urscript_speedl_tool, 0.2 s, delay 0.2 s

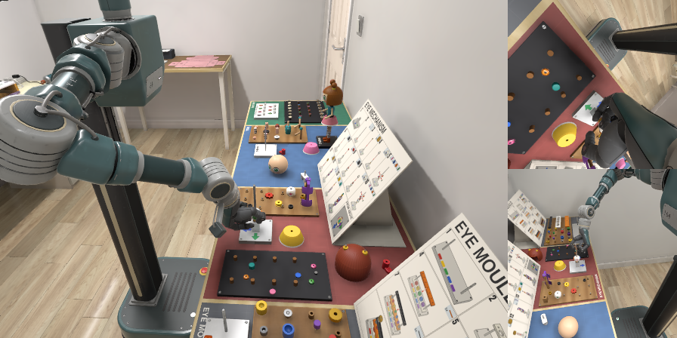R -7 543 623, 79 55 27, -62 71 34, 10, tips 18 29 107, 18 64 108, 6 43 74, -10 40 66, -22 39 59. Base. Camera 615, -2 52 85, 100 4 0

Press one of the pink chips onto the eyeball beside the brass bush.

speedl(in_tool([0.062, -0.048, 0.061, -0.54, 0.15, -0.45]), a=5)
rq_move(229)
set_thumb([0.000, 0.000, 0.000])
set_index([0.000, 0.000, 0.000])
set_middle([0.000, 0.000, 0.000])
set_ring([0.000, 0.000, 0.000])
set_little([0.000, 0.000, 0.000])
set_base([0.000, 0.000, 0.00])
